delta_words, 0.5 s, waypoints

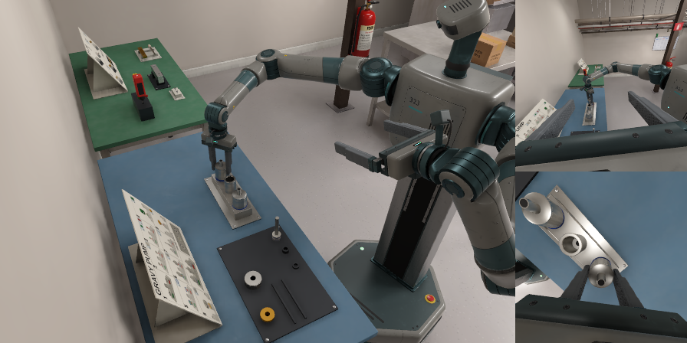R -153 990 1169, 0 100 0, -91 0 42, 55. L 238 499 697, -43 31 85, 88 -9 47, 128. Base. Camera 1076, 0 65 76, 100 1 0

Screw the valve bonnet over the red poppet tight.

R right 1 away 1 cw 70 close 10 L right 0 tipaway 0 B500500500
